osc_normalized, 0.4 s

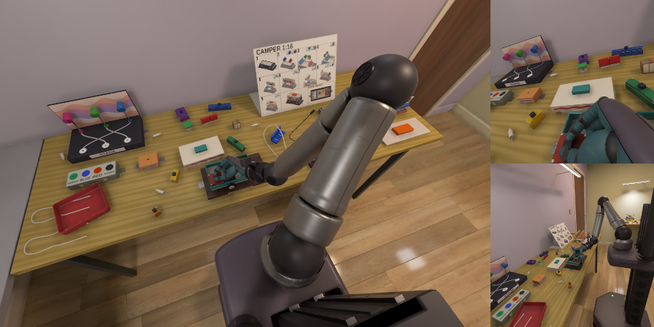R 402 109 75, 1 81 -58, 100 -4 -3, 0, tips 16 36 125, 17 58 126, 6 45 63, -10 43 55, -22 42 51. Base. Camera 9 130 733, 52 -18 -83, -32 -95 0

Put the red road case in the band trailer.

[-0.001, 0.001, -0.003, 0.000, 0.000, 0.000, 0.84, -0.021, -0.118, 0.027, -0.009, 0.102, 0.027, 0.000, 0.000, 0.000, 0.000, 0.000, 0.000, 0.000, 0.000, 0.000, 0.000, 0.000, 0.000]
